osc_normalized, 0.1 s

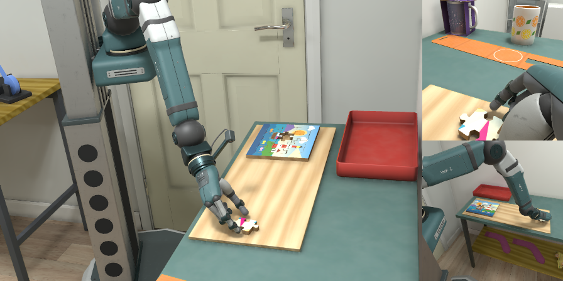R 337 -643 31, 59 -22 -78, -33 -94 1, 36, tips 15 12 124, 15 82 126, 7 43 74. Camera 304 -1659 699, -1 91 -42, 99 -4 -10

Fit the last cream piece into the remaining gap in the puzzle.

[0.001, -0.001, -0.012, 0.000, 0.000, 0.000, 0.34, 0.000, 0.007, 0.000, 0.000, -0.010, 0.000, 0.000, 0.000, 0.000]
